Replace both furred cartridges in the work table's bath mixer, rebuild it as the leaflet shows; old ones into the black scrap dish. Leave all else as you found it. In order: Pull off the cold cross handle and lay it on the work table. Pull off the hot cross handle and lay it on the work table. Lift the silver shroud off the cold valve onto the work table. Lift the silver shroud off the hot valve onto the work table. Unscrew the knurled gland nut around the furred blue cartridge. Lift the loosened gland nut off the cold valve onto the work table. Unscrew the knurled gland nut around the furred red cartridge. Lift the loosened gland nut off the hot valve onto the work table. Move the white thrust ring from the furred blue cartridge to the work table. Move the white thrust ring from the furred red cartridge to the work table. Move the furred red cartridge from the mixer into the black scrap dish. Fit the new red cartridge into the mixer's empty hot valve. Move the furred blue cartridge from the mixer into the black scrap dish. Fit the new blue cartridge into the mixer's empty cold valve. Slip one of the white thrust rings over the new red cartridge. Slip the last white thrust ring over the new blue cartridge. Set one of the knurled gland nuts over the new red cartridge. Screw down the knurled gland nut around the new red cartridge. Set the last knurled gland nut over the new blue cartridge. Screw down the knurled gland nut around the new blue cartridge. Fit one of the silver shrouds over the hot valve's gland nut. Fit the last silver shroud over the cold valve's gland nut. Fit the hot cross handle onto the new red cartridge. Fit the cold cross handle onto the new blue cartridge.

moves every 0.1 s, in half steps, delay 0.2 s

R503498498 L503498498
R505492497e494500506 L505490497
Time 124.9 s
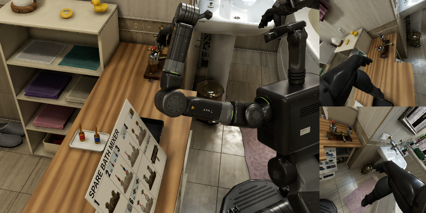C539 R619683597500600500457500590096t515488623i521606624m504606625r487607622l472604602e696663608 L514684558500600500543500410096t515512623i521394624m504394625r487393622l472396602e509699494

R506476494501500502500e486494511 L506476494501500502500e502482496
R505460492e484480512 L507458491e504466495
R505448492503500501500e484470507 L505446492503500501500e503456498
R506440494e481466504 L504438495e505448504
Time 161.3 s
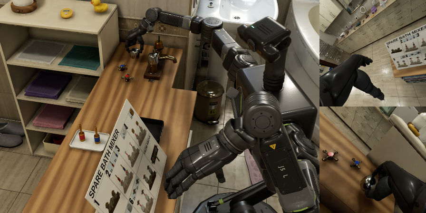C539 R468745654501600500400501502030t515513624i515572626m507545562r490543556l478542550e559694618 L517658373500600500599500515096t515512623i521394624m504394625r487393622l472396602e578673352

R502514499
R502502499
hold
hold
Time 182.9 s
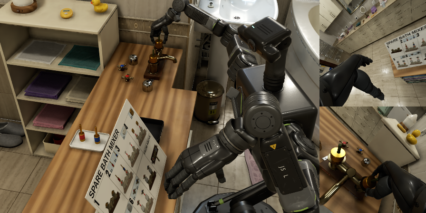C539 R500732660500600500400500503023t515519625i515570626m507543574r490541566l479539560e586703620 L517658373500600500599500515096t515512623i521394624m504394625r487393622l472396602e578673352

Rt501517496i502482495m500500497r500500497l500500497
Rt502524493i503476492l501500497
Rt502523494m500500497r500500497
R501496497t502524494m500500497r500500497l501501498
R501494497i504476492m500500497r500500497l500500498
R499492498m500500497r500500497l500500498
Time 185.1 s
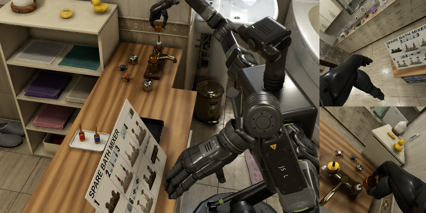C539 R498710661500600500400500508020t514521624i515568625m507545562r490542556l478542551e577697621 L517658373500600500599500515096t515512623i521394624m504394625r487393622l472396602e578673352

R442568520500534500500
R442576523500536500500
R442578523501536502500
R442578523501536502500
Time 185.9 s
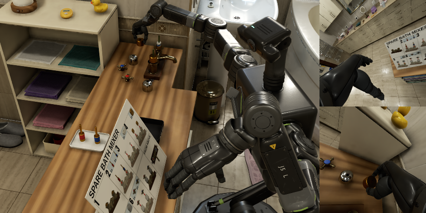C539 R474738671500600499416501554020t514521624i515567625m507545562r490542556l478542551e562694619 L517658373500600500599500515096t515512623i521394624m504394625r487393622l472396602e578673352

R484548507501510502500
R495532503
R500518500500502500500
R502506499
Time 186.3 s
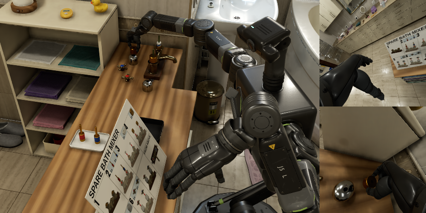C539 R467752674500600500425500566020t514521624i515567625m507545562r490542556l478542551e551695615 L516658373500600500599500515096t515512623i521394624m504394625r487393622l472396602e578673352

hold
hold
hold
Rt501512498i502488497
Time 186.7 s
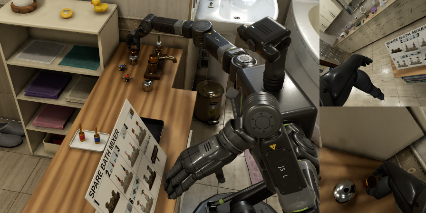C539 R466755674500600500426500567022t514520625i514569626m507545562r490542556l478542551e549696615 L517658373500600500599500515096t515512623i521394624m504394625r487393622l472396602e578673352

Rt500501500i500500501
Rt500499500i500501500
Rt500499500i500501500
Rt500498499i500501499
Rt500498500i500502500
Rt501493500i501510500m500499504r500499503l500499501
Rt501489500i500515500m500498507l501498505
Rt501492500i500512500m500498507r501497504l500499504
Rm499500506r500499506l500499502
Rm499501505l500500502
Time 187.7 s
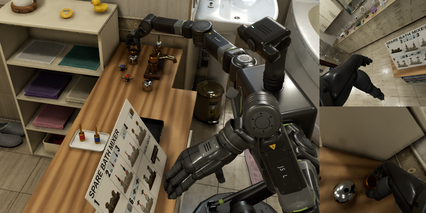C539 R466755674500600500426500567035t514512624i515579626m507543566r490541559l478540553e549696615 L517658373500600500599500515096t515512623i521394624m504394625r487393622l472396602e578673352

hold
Rr500500502
Rt500501500r500500502l500500502
R501490497
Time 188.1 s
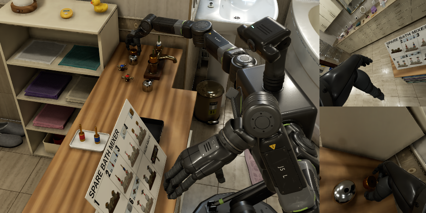C539 R466755674500600500426500567042t515508624i515585626m506543574r490540565l478540557e549696615 L517658373500600500599500515096t515512623i521394624m504394625r487393622l472396602e578673352

R501478497
R504460495501498502500l501500501
R508442486501496502500
R520438467500488500500
R532446441500476500500l500499501
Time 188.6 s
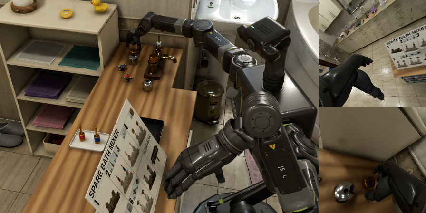C539 R466751673500600500425500566041t515508624i515585626m506543574r490540566l478540559e551695615 L516658373500600500599500515096t515512623i521394624m504394625r487393622l472396602e578673352

R543454423500468500500
R549454410500462500500
R550454408499462498500
R550454405499460498500
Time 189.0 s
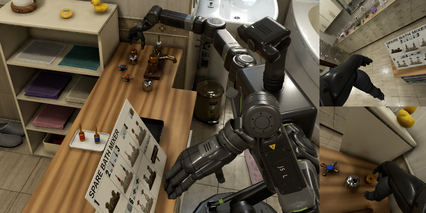C539 R472740663500600501416499554041t515508624i515585626m506543574r490540566l479539560e566694620 L517658373500600500599500515096t515512623i521394624m504394625r487393622l472396602e578673352

R549454406497460499500e559514502
R549454406497460499500e553518499
R546460412497464499500e545516497
R540470423499468498500e537510496
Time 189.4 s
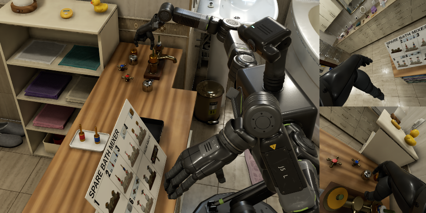C539 R483730644499600501404499529041t515508624i515585626m506543574r490540566l478539560e582696621 L517658373500600500599500515096t515512623i521394624m504394625r487393622l472396602e578673352

R531494442499476498500e528508497
R518520464497484499500e520508498
R508536482497492499500
R502538492
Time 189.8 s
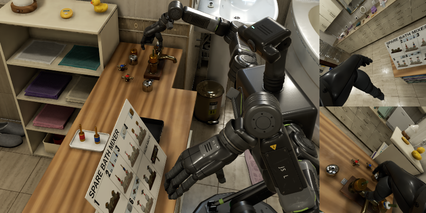C539 R492725628499600502400499507041t515508624i515585626m506543574r490540566l478539560e590699620 L517658373500600500599500515096t515512623i521394624m504394625r487393622l472396602e578673352

R501526497
hold
hold
hold
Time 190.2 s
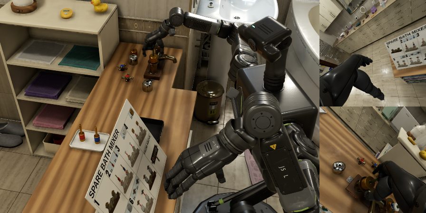C539 R493732626500600501400500504041t515508624i515585626m506543574r490540566l478539560e593700620 L517658373500600500599500515096t515512623i521394624m504394625r487393622l472396602e578673352

hold
hold
R482502474
R466504455
R463506469499498498500
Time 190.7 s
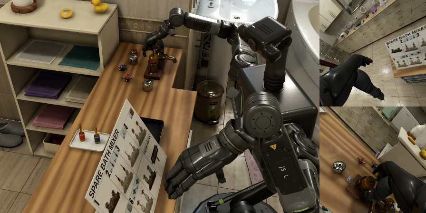C539 R493732626500600500400500504041t515508624i515585626m506543574r490540566l478539560e593700620 L517658373500600500599500515096t515512623i521394624m504394625r487393622l472396602e579673352

R469504500
R487502522
R502500531
R503500536t495506500
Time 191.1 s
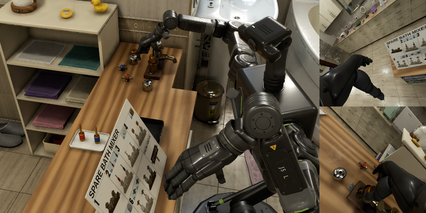C539 R486733621501600500400501503046t518504624i515585626m506544574r490540566l478539560e587698621 L517658373500600500599500515096t515512623i521394624m504394625r487393622l472396602e578673352

R495500538t491507500
R480500533t488511500
R468498521t486515501
R457498507t491519500
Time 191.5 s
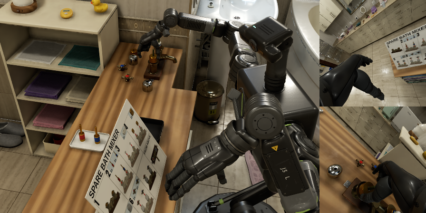C539 R487734627501600500400501504052t522497624i515585626m506544574r490540566l478539560e587698621 L517658373500600500599500515096t515512623i521394624m504394625r487393622l472396602e579673352

R457500491t500518500
R469498474t505514500
R484496465t506504500
R506494466t505495501
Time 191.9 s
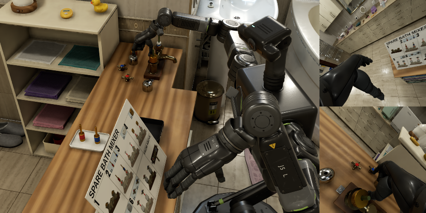C539 R479734628501600499400501503034t508515624i515585626m506544574r490540566l478539560e580697621 L516658374500600500599500515096t515512623i521394624m504394625r487393622l472396602e578673352

R520496472t504491501
R530498484e528512500
R535500496t502489500
R536500509t499487500
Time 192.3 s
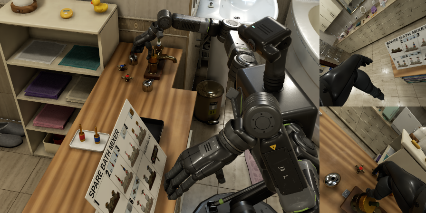C539 R480733622500600500400500503032t515518624i515585626m506544574r490540566l478539560e581696621 L517658373500600500599500515096t515512623i521394624m504394625r487393622l472396602e579673352

R532500523t495485500
R522502533t492486499
R509502539t488488499
R492502537
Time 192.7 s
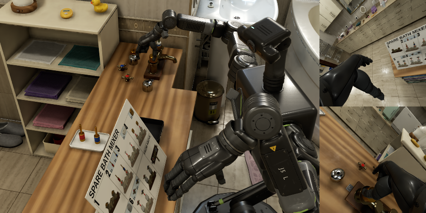C539 R486733622500600500400500503041t526508625i515585626m506544574r490540566l478539560e586698621 L517658373500600500599500515096t515512623i521394624m504394625r487393622l472396602e578673352

R478500529t486504500
R467500515t489508500
R462500499t494511500
R465500484t500512500
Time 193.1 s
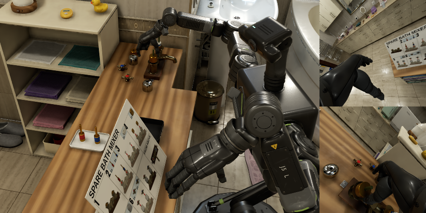C539 R485734629500600500400500504053t510497623i515585626m506544574r490540566l478539560e585698621 L517658374500600500599500515096t515512623i521394624m504394625r487393622l472396602e578673352

R472498472t505511501
R488498465t509509501
R507498461t510506501
R524498470t510501501
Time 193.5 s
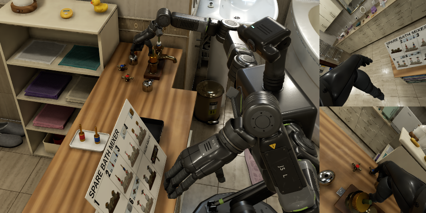C539 R478734627500600500400500503039t503510623i515585626m506544574r490540566l478539560e579697621 L517658374500600500599500515096t515512623i521394624m504394625r487393622l472396602e578673352

R535500484t510495501
R539502500t509490502
R538502513t506485502e530512499
R527502526t500483501
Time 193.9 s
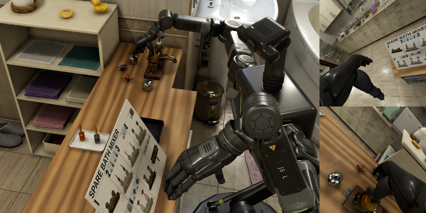C539 R482733621500600500400500502028t517522623i515585626m506544574r490540566l478539560e582697621 L516658373500600500599500515096t515512623i521394624m504394625r487393622l472396602e578673352

R516502535t494485500
R501502537t490489499
R488502535t487496500
R475500524t487505500
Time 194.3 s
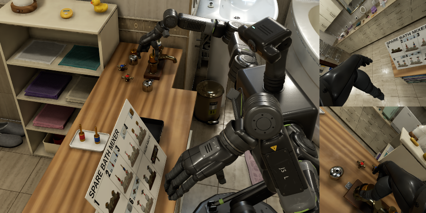C539 R487733625500600500400500504048t528501624i515585626m506544574r490540566l478539560e587699621 L517658373500600500599500515096t515512623i521394624m504394625r487393622l472396602e578673352

R463500513t489510501
R459500497t491515500
R460500480t499515500
R475498466t505514500
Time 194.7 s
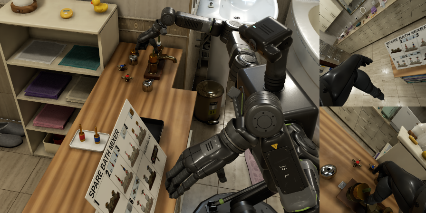C539 R483734630501600500400501503053t509497623i515585626m506544574r490540566l478539560e583698621 L517657374500600500599500515096t515512623i521394624m504394625r487393622l472396602e578673352

R494498459t510510501
R515498463t511504501
R530498475t510498502
R537500492t509493502
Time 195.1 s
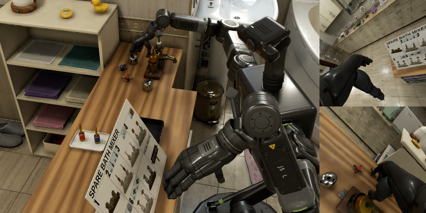C539 R478734623500600500400500502032t508518623i515585626m506544574r490540566l478539560e579697621 L516658373500600500599500515096t515512623i521394624m504394625r487393622l472396602e578673352

R538502505t506488501
R532502518t501485501e525514499
R524502528t496485500e520512498
R510500536t493488500
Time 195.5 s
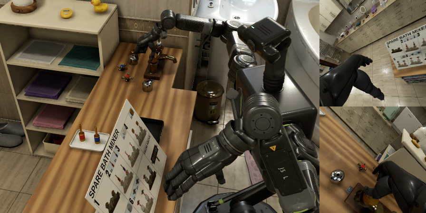C539 R484733621500600500400500503032t524517624i515585626m506544574r490540566l478539560e585697621 L517658373500600500599500515096t515512623i521394624m504394625r487393622l472396602e578673352

R497502539t491492500
R482500532t489499500
R470500520t488507500
R460500507t487513500
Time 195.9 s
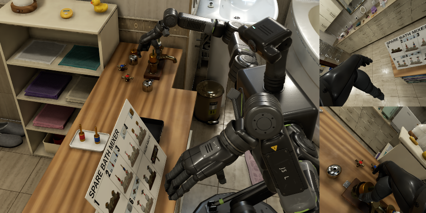C539 R487733627501600500400501504054t527495623i515585626m506544574r490540566l478539560e586699621 L517658373500600500599500515096t515512623i521394624m504394625r487393622l472396602e578673352

R454502493t489517500
R461500474t498516500
R480500463t504510500
R506496464t506505501
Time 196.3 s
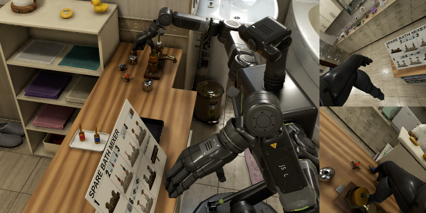C539 R480734628500600499400501503043t506507623i515585626m506544574r490540566l478539560e581697621 L517658374500600500599500515096t515512623i521394624m504394625r487393622l472396602e578673352

R523494472t506501501
R533496485t505497501
R536500497t503494500
R532502511t500491500
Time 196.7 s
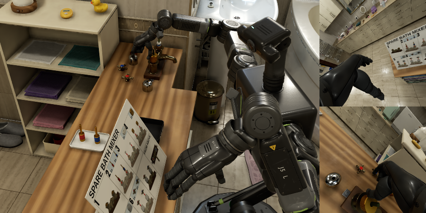C539 R480733621500600500400500503032t514517624i515585626m506544574r490540566l478539560e581697621 L517658373500600500599500515096t515512623i521394624m504394625r487393622l472396602e578673352

R526502524t496490500
R515500533t493492500
R503500536t490497500
R488500535t490503500
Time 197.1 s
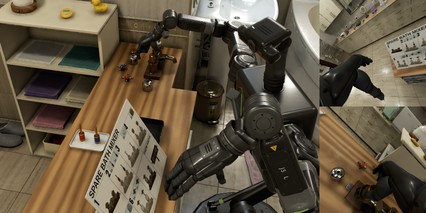C539 R487733623500600500400500503044t522506624i515585626m506544574r490540566l478539560e587698621 L517658373500600500599500515096t515512623i521394624m504394625r487393622l472396602e578673352

R478500529t491507500
R495498524t497510500e494508501
R523494515t501509500
R541490487t503505501
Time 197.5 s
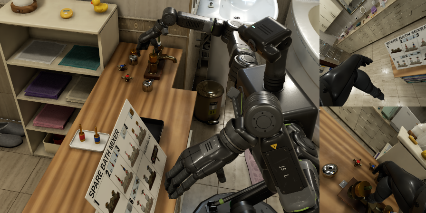C539 R485734630500600500400501503046t510504624i515585626m506544574r490540566l478539560e585698621 L517658374500600500599500515096t515512623i521394624m504394625r487393622l472396602e578673352

R544490460t504500501
R528494465
R510498485t502499500
hold
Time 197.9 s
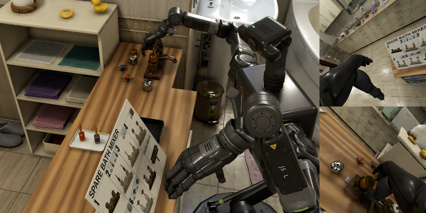C539 R493732626500600500400500503040t513509625i515585626m506544574r490540566l478539560e591700620 L517658373500600500599500515096t515512623i521394624m504394625r487393622l472396602e578673352

hold
Rt500502500i500498500
Rt500504500i500496500
Ri500496500
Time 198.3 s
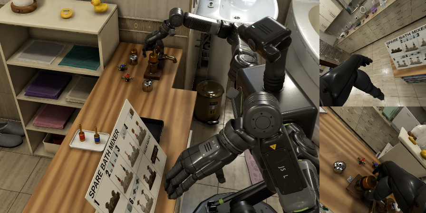C539 R493732626500600500400500503041t515509624i515585626m506544574r490540566l478539560e593700620 L517658373500600500599500515096t515512623i521394624m504394625r487393622l472396602e578673352

Rt500504500i500495500
Rt500503500i500495500
Rt500503500i500495500
Rt500503500i500495500
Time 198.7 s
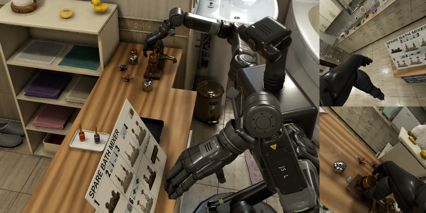C539 R493732626500600500400500503033t515513624i515580626m506544574r490540566l478539560e593700620 L517658373500600500599500515096t515512623i521394624m504394625r487393622l472396602e578673352

Rt500504500i500494500
Rt500504500i500494500
Rt500504500i500494500
Rt500504500i500494500
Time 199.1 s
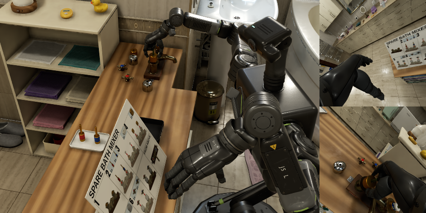C539 R493732626500600500400500503026t515517624i515573626m506543574r490540566l478539560e593700620 L517658373500600500599500515096t515512623i521394624m504394625r487393622l472396602e578673352

Rt500505500i500496500
Rt501505499i501494498
Rt501513497i502486496m500500498r500500497l501501498
Rt502521494i503478493m500500497
Rt502523494i503477493m500500497r500500497l501500497
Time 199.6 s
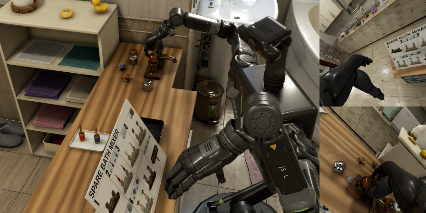C539 R493732626500600500400500503022t515520625i515570626m506543574r490540566l478539560e593700620 L517658373500600500599500515096t515512623i521394624m504394625r487393622l472396602e578673352

Ri503477493m500500497r500500497l501500497
R499496498m500500497r500500497
R499494498m500500497r500500497l500500498
R499492498t502523494m500500497r500500497l500500498
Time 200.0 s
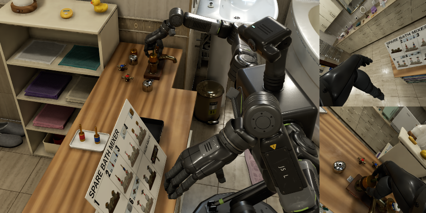C539 R493732626500600500400500503020t515522624i515568625m506543570r490540563l479539556e593700620 L517658373500600500599500515096t515512623i521394624m504394625r487393622l472396602e578673352

R501492497
Rm500500497r500501497l500501498
hold
R500496500
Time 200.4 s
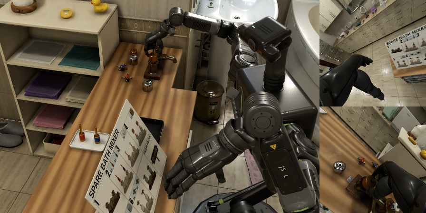C539 R493731626500600500400500503020t514521624i515568625m506544566r490539559l479540554e592700620 L517658373500600500599500515096t515512623i521394624m504394625r487393622l472396602e578673352

Rm500501498r500501499l500501499
hold
hold
R499484498r499501499l500501499
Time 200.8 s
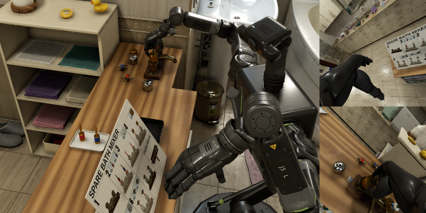C539 R493731626500600500400500503020t514521624i515568625m506544564r490541557l478541552e593700620 L517658373500600500599500515096t515512623i521394624m504394625r487393622l472396602e578673352

R499468498
R499440498
R499418498r500502500
R501412497e467496503
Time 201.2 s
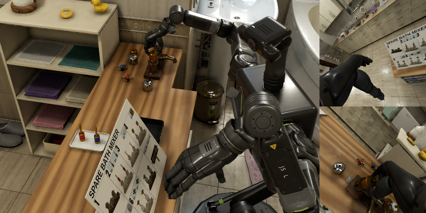C539 R493728626500600500400500503020t514521624i515568625m506545563r490542556l478542551e592699620 L517658373500600500599500515096t515512623i521394624m504394625r487393622l472396602e578673352

R503422493
R508452482
R513488467
R523528452
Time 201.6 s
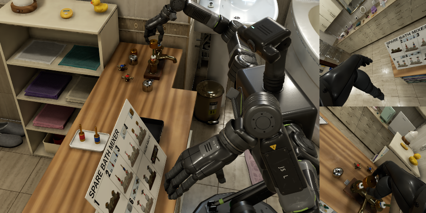C539 R493712625500600500400500503020t514521624i515568625m506545563r490543556l478542551e586698621 L517658373500600500599500515096t515512623i521394624m504394625r487393622l472396602e578673352

R528558441
R529578439e555516491
R527588440e554518489
R525590441e551516488
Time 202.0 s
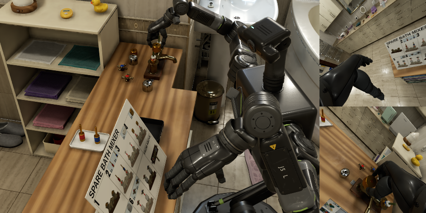C539 R497716616500600500400500503020t514521624i515568625m506545563r490543556l478542551e592699620 L517658373500600500599500515096t515512623i521394624m504394625r487393622l472396602e578673352

R526590442e544512488
R525588444
R523582449
R517574462
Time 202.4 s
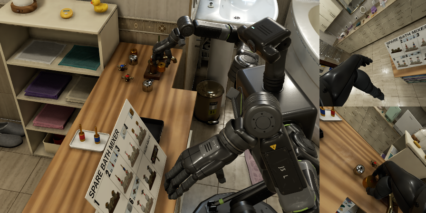C539 R503735604500600500400500503020t514521624i515568625m506545563r490543556l478542551e603703618 L517658373500600500599500515096t515512623i521394624m504394625r487393622l472396602e578673352

R508558479e508502498
R504540491e506506499
R502524499
hold
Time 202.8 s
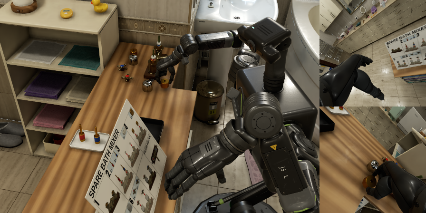C539 R507751596500600500400500503020t514521624i515568625m506545563r490543556l478542551e607702616 L517658373500600500599500515096t515512623i521394624m504394625r487393622l472396602e578673352

R498500501
hold
hold
Rt501512498i502488498
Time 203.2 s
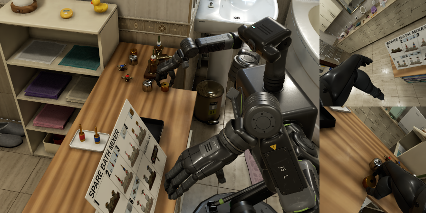C539 R507755596500600500400500503020t514521624i515568625m506545563r490543556l478542551e607703616 L517658373500600500599500515096t515512623i521394624m504394625r487393622l472396602e578673352

Rt499500500i500499500
Rt500499500i500501500
R499500498t500499500i500501500
Rt500499500i500502500
